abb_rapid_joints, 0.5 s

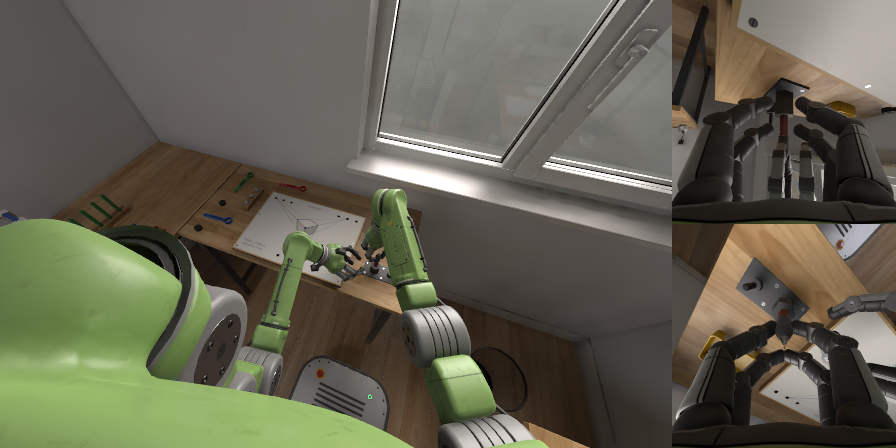R joints -29 7 56 37 137 125 33, 513 40 108, -1 0 -100, -67 74 0, 11, tips 19 -13 145, 18 14 146, -18 5 142, -18 -5 142. L joints 9 -22 26 97 72 -100 -126, 459 93 75, 36 -61 -71, 86 51 0, 24, tips 18 20 146, 18 -20 146, -18 -20 146, -18 20 146. Torso joints 768. Base. Camera 102 27 805, 55 21 -81, 36 -93 0
T_ROB_R: MoveAbsJ [-28.8,6.8,56.5,36.7,136.5,124.6,32.9], vmax, fine, tool0;
T_ROB_R: g_MoveTo 10.8;
T_ROB_R: Set_thumb [18.6,-12.8,145.4];
T_ROB_R: Set_index [18.4,14.0,145.5];
T_ROB_R: Set_middle [-18.4,4.7,142.3];
T_ROB_R: Set_ring [-18.4,-4.7,142.3];
T_ROB_L: MoveAbsJ [9.3,-22.0,25.6,97.2,72.1,-99.9,-126.5], vmax, fine, tool0;
T_ROB_L: g_MoveTo 23.7;
T_ROB_L: Set_thumb [18.4,19.6,146.3];
T_ROB_L: Set_index [18.4,-20.1,146.2];
T_ROB_L: Set_middle [-18.4,-20.1,146.2];
T_ROB_L: Set_ring [-18.4,20.1,146.2];
Set_torso [767.5];
Set_base [0.0,0.0,0.0];

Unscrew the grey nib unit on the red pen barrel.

T_ROB_R: MoveAbsJ [-30.6,0.0,68.7,28.3,138.9,120.0,-32.1], vmax, fine, tool0;
T_ROB_R: g_MoveTo 0.0;
T_ROB_R: Set_thumb [18.4,15.1,128.6];
T_ROB_R: Set_index [18.4,-27.2,117.4];
T_ROB_R: Set_middle [-18.4,-25.6,120.1];
T_ROB_R: Set_ring [-18.4,25.6,120.1];
T_ROB_L: MoveAbsJ [9.3,-21.1,24.0,98.2,72.2,-100.2,-126.2], vmax, fine, tool0;
T_ROB_L: g_MoveTo 24.0;
T_ROB_L: Set_thumb [18.4,19.8,146.4];
T_ROB_L: Set_index [18.4,-20.4,146.3];
T_ROB_L: Set_middle [-18.4,-20.4,146.3];
T_ROB_L: Set_ring [-18.4,20.4,146.3];
